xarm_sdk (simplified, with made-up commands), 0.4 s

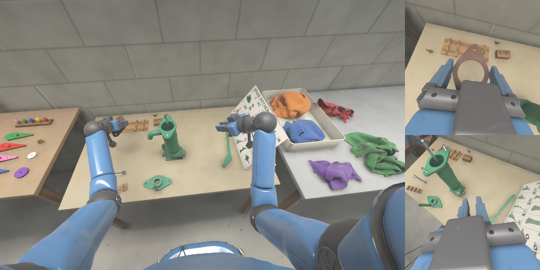R 588 -145 308, 57 51 -65, 67 -74 0, 19. L 767 383 199, 76 1 -65, 1 -100 0, 86. Base. Camera 108 -7 856, 63 -7 -78, -11 -99 0
right.set_servo_cartesian([588.5, -145.3, 308.4, 179.9, -49.8, 42.2])
right.set_gripper_position(168)
left.set_servo_cartesian([766.7, 382.9, 199.1, 179.7, -49.6, 1.1])
left.set_gripper_position(777)
base.move(0.0, 0.0, 0.0)

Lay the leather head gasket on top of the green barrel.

right.set_servo_cartesian([587.6, -146.1, 309.0, 179.9, -49.9, 42.2])
left.set_servo_cartesian([749.3, 322.4, 264.3, 179.8, -48.8, 0.0])
left.set_gripper_position(752)
